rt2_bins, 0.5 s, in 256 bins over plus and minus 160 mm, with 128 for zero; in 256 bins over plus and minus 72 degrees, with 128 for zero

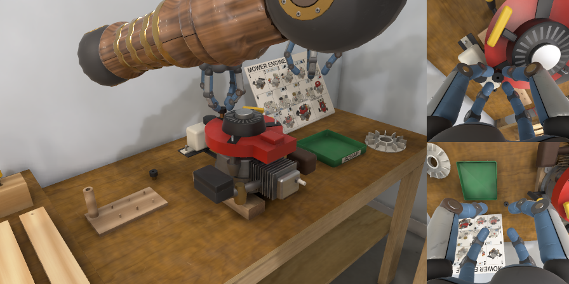R 675 -300 1052, 0 0 -100, 64 76 0, 65, tips 0 -42 178, 42 0 179, 0 42 179, -42 0 179. L 709 10 993, 0 0 -100, -92 -40 0, 31, tips 0 26 178, 25 0 178, 0 -25 178, -25 0 178. Base. Camera -173 508 1373, 79 -41 -45, -48 -88 -4

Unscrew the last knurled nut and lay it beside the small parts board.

0 128 128 128 128 128 128 171 128 128 128 128 128 128 128 128 128 128 128 128 128 128 128 128 128 38 211 128 129 128 129 128 128 128 127 128 127 128 128 128 128 128
